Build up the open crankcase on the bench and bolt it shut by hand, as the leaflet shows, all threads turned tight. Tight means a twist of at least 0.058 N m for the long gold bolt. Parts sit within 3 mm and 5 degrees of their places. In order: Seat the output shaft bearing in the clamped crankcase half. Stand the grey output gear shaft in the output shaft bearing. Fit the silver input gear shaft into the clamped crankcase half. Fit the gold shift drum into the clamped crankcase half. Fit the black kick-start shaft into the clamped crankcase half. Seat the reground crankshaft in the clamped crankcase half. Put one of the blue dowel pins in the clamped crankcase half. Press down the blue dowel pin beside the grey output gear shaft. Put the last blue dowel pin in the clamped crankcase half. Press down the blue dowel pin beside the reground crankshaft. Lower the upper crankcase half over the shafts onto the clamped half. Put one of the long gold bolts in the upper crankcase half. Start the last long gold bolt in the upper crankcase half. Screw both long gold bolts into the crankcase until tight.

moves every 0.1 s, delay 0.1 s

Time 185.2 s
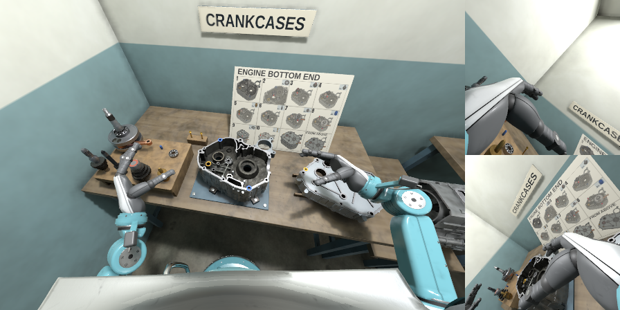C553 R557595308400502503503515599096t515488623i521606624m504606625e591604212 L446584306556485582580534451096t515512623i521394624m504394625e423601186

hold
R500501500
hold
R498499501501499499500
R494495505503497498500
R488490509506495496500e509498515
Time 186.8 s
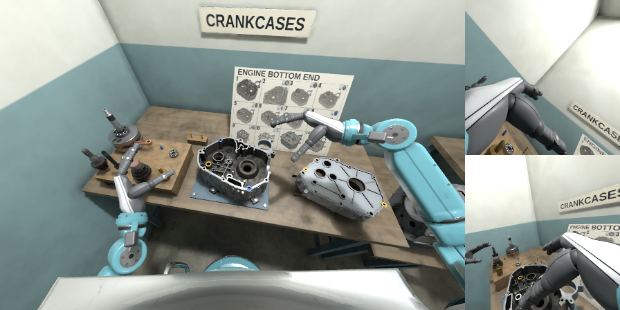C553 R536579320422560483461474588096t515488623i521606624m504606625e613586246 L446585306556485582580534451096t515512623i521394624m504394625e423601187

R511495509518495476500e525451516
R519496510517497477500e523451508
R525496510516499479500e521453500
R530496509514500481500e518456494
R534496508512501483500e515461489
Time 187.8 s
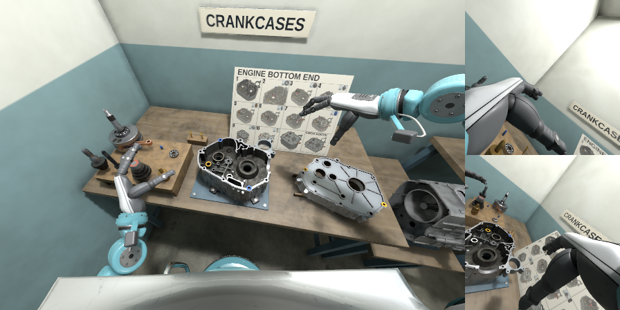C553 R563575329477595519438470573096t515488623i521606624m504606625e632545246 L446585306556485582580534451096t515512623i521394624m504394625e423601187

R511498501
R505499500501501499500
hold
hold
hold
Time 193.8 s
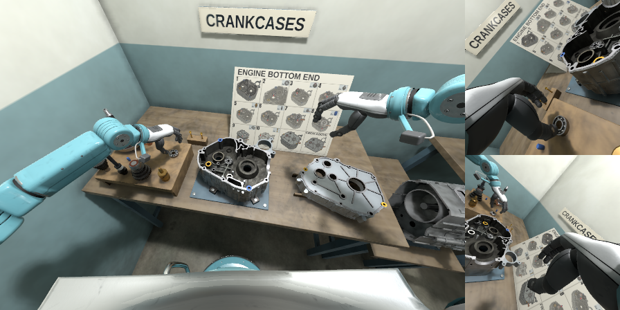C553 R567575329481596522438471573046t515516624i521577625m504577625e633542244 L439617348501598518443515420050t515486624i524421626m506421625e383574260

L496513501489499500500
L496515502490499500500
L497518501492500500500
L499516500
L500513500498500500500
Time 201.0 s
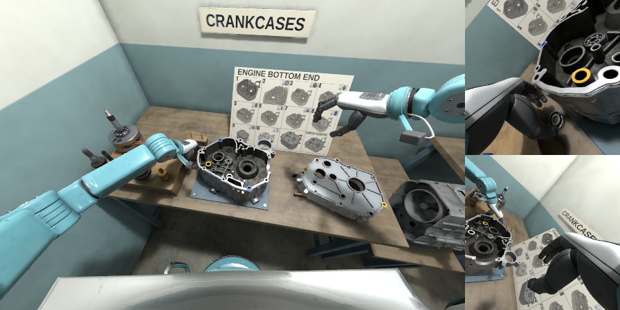C553 R567575329481596522438471573046t515516624i521577625m504577625e633542244 L457638345497600503468502405050t515486624i524421625m506421625e399585268

L499518501
L499516500
L500513500
L501507500
L500503500
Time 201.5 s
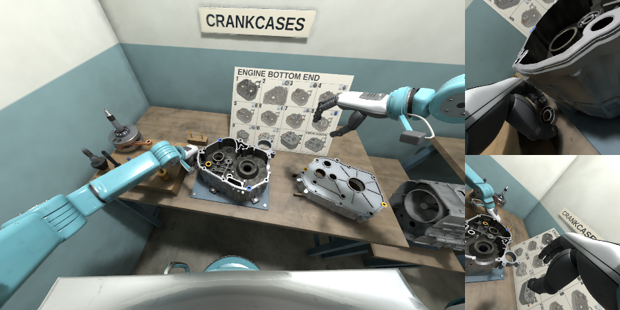C553 R567575329481596522438471573046t515516624i521577625m504577625e633542244 L456646345497600503468502405050t515486624i524421625m506421625e402587267

hold
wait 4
Lt500494500i500505500m500505500
L500501500
Lt500494500i500505500m500505500
Lt500495500i500505500m500505500
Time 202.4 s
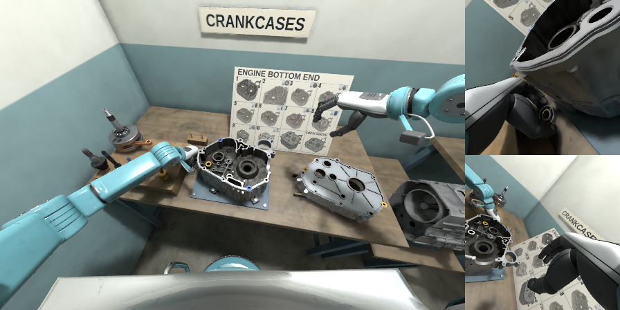C553 R567575329481596522438471573046t515516624i521577625m504577625e633542244 L456647345497600503468502405042t515481624i524425625m506425625e402588267

Li500505500m500505500
Lt500496500i500505500m500505500
Lt500501500i500505500m501500500
Lt500499500i500501500m500501500
Lt500494499i500501500m500503499
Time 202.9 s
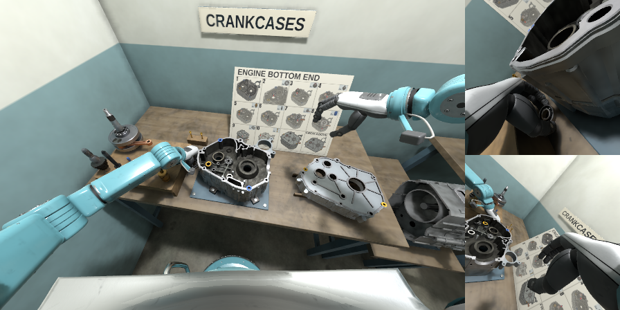C553 R567575329481596522438471573046t515516624i521577625m504577625e633542244 L456647345497600503468502405035t515480625i524431626m506428626e402588267

Lt500491498i499502499m500504498
Lt500493499
Lt500493499m500504499
hold
hold
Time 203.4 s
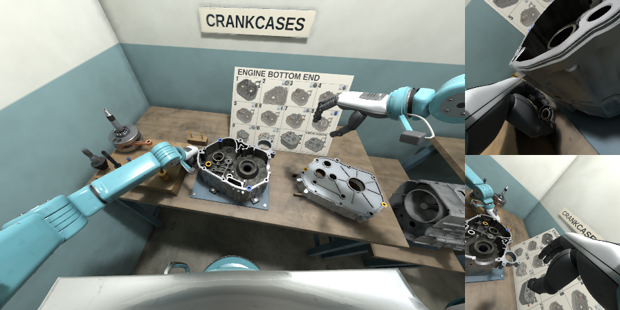C553 R567575329481596522438471573046t515516624i521577625m504577625e633542244 L456647345497600503468502405034t515478624i524431625m506429625e402588267

L500498500
L500495500
L500493500
L501492500
L501493500
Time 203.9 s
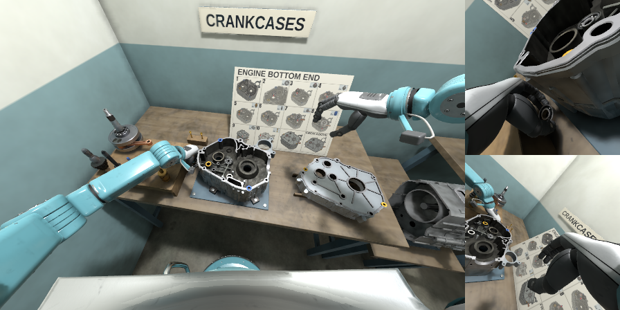C553 R567575329481596522438471573046t515516624i521577625m504577625e633542244 L456645345497600503468502405034t515478625i524431625m506429626e402587267

hold
L500498500
hold
hold
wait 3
L501493500
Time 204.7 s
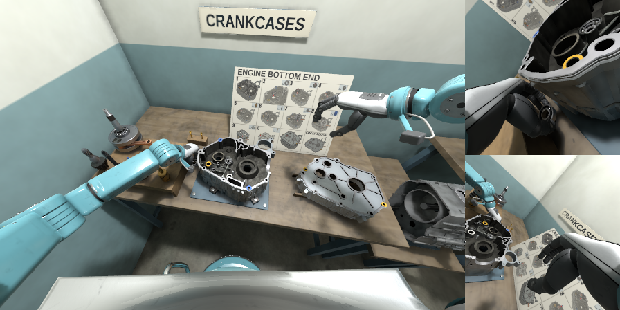C553 R567575329481596522438471573046t515516624i521577625m504577625e633542244 L457643345497600503468502405034t515478625i524431625m506429626e401587267

L501484499
L501474499
L501467499t501493499
L502463499t501492498i500503499
L502461500t501491498i500504499m500505498
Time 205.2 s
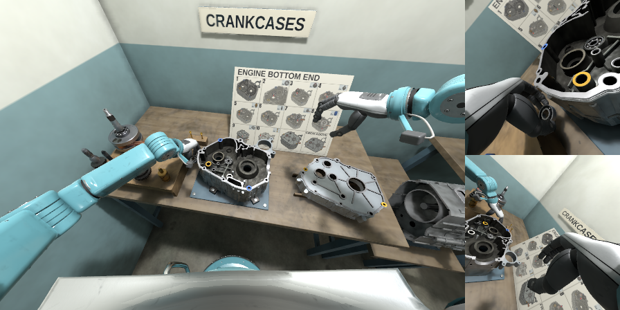C553 R567575329481596522438471573046t515516624i521577625m504577625e633542244 L457635345497600503468502405034t515478625i524431625m506429626e399584268

L502461499t501490498e494485510
L502462499e495484510
L507464498500502500500
L516467498500505500500
L529477496500509500500
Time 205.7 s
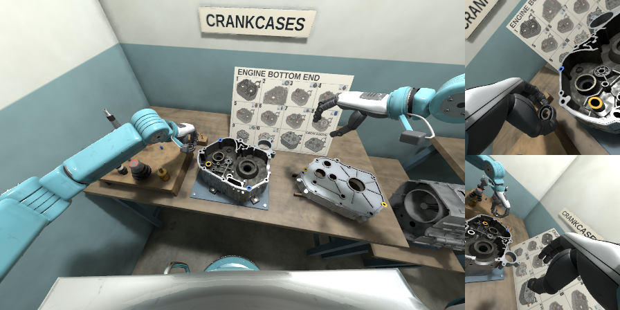C553 R567575329481596522438471573046t515516624i521577625m504577625e633542244 L459613344497600503467502406033t516478624i524431625m506429625e397577273

L538489495500512500500
L543497494499513500500
L543500495499513500500
L536508496500511499500
L526515497500508499500
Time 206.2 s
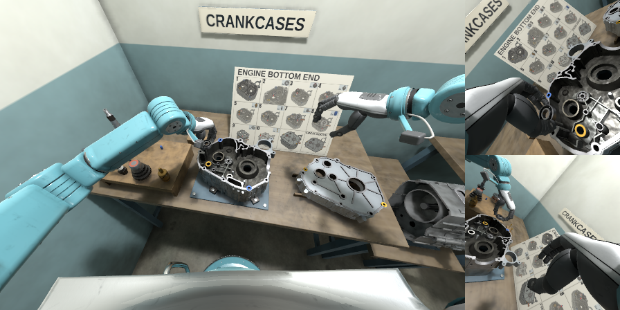C553 R567575329481596522438471573046t515516624i521577625m504577625e633542244 L478607342497600503449501414033t516478624i524431625m506429625e407576281

L514522498500505500500
L506524499
L502521499
L501514500
L500508500
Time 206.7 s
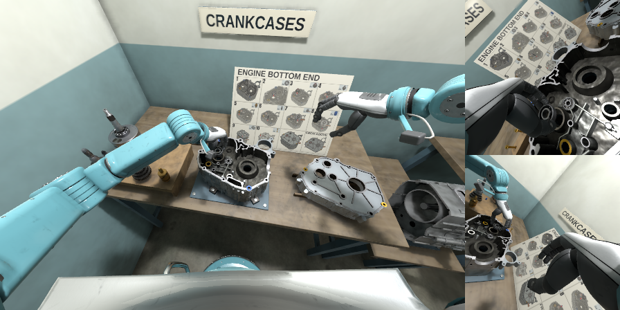C553 R567575329481596522438471573046t515516624i521577625m504577625e633542244 L486617341498600503442501419033t516478624i524431625m506429625e412581280

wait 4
L500500500
hold
hold
Le495492504
Le491482509
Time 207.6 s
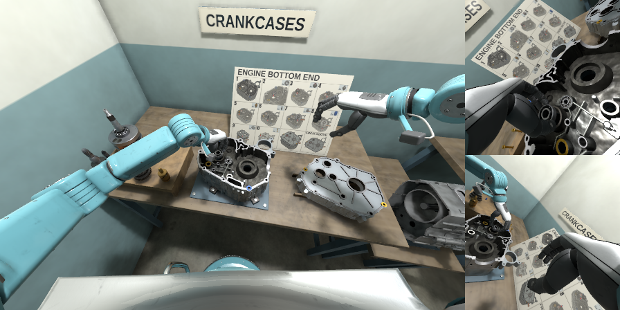C553 R567575329481596522438471573046t515516624i521577625m504577625e633542244 L486620341498600503442502419033t516478624i524431625m506429625e412582280

Le489475512
Le490473512
Le492473512
Le494472511
Le496472511
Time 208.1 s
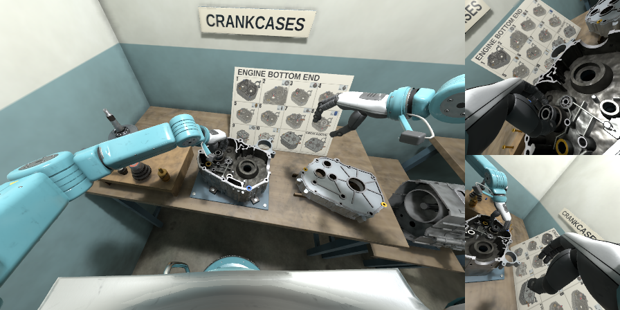C553 R567575329481596522438471573046t515516624i521577625m504577625e633542244 L486620341498600504442502419033t516478624i524431625m506429625e408570285

R499501500498501500500t500496500i500504500m500504500 L500495500e497477508
R499503499495502501500 L500488500e497485505
R498504499491503503500 L500479500e497487503
R497506498487504504500 L500473499e497486503
R497506499485505504500 L504470498500500498500e498487503
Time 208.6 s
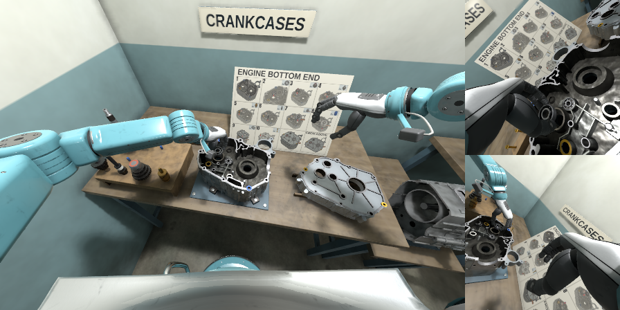C553 R566576329480597516441475577053t515513624i521581625m504581625e633543245 L485615341498600503442502419033t516478624i524431625m506429625e406559289

R498506499483506504500 L509472496500498496500e500491503
R498506500483506504500 L512477494500496493500e499497500
R498506499483506504500 L512482494501494489500e496503497
R498505500483506504500 L510488494501493487500
R498505500482507505500 L509491494501492486500
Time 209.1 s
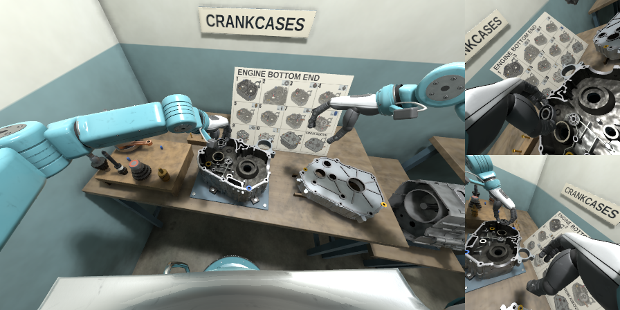C553 R565579327472595489450495587053t515513624i521581625m504581625e630546253 L490602339508600504447508416033t516478624i524431625m506429625e405556289

R499505500482507505500 L509494494501492486500
R499505500483506504500 L510495494501492486500
R499504500483506504500 L510495493501493486500t499491498m500505499
R499504500483506504500 L510496493501493486500
R500505500483506504500 L510497493501492486500
